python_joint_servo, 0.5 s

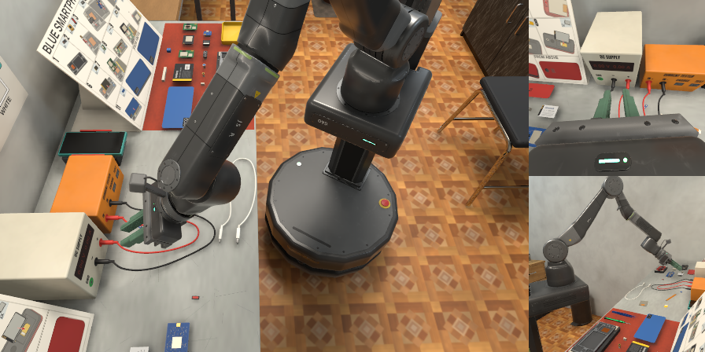R joints 15 54 76 96 -26 -74, 680 -260 119, 52 -59 -62, -75 -66 0, 21. Torso joints 488. Base. Camera 799 92 751, -49 -26 -83, -49 87 2
arm.servo_j([0.263, 0.946, 1.333, 1.669, -0.450, -1.292])
arm.gripper.move(0.021)
torso.move(0.488)
base.move(0.000, 0.000, 0.000)

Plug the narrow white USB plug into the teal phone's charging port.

arm.servo_j([0.210, 0.897, 1.530, 1.070, -0.444, -0.761])
